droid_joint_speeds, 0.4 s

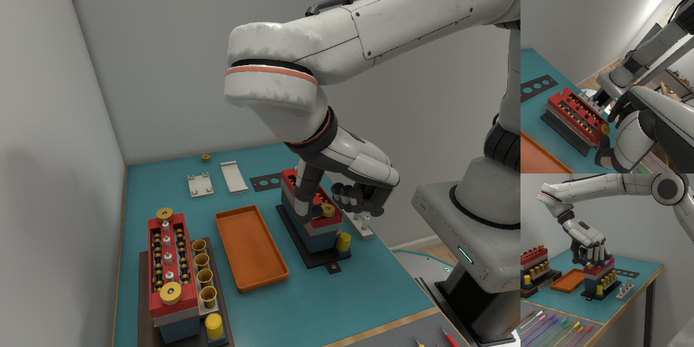R joints -16 31 73 -61 149 119, 538 115 116, 0 0 -100, -96 -29 0, 18, tips 24 39 155, 24 94 156, 9 62 104, -14 58 90, -30 56 81. Torso joints 415. Base. Camera 713 451 462, -13 -80 -59, -99 15 1

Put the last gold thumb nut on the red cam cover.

[0.00, 0.00, -0.01, -0.02, 0.02, -0.02, 0.87, 0.000, 0.000, 0.000, 0.000, 0.000, 0.000, 0.000, 0.000, 0.004, 0.000, 0.000, 0.008, -0.002, 0.001, 0.004, 0.000, 0.000, 0.000, 0.000]
